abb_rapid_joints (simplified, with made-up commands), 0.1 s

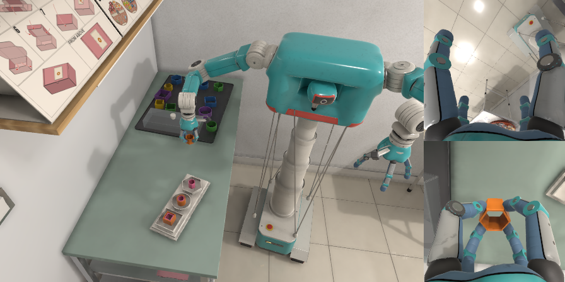R joints -12 61 10 116 64 -99 41, 282 -512 972, 0 1 -100, 89 -45 0, 33, tips 0 -23 123, 24 0 123, 0 24 123, -23 0 123. L joints 87 54 -60 94 -81 104 -31, 474 213 1223, 0 0 -100, 0 -100 0, 126, tips 0 73 123, 73 0 123, 0 -73 123, -73 0 123. Torso joints 580. Base. Camera 1215 -106 1929, -69 -22 -69, -31 95 1
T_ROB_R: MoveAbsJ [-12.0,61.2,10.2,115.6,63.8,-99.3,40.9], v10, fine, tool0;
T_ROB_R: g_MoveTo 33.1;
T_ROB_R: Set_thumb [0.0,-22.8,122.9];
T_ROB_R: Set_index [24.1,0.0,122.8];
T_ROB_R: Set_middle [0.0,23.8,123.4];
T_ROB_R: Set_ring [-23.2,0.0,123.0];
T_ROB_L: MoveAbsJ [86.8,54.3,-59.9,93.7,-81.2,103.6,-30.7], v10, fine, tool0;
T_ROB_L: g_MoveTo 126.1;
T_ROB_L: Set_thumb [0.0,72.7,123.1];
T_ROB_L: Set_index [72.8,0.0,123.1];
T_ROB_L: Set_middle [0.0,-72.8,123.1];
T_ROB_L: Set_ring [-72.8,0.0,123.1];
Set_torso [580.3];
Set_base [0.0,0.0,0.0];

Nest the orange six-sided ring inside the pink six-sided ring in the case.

T_ROB_R: MoveAbsJ [0.6,62.5,-0.8,110.0,64.2,-98.4,43.9], v600, fine, tool0;
T_ROB_R: g_MoveTo 18.5;
T_ROB_R: Set_thumb [0.0,-11.5,118.4];
T_ROB_R: Set_index [8.4,0.0,116.0];
T_ROB_R: Set_middle [-1.0,5.7,116.2];
T_ROB_R: Set_ring [-6.9,0.0,116.5];
T_ROB_L: MoveAbsJ [86.8,54.3,-59.9,93.6,-81.1,103.7,-30.7], v10, fine, tool0;
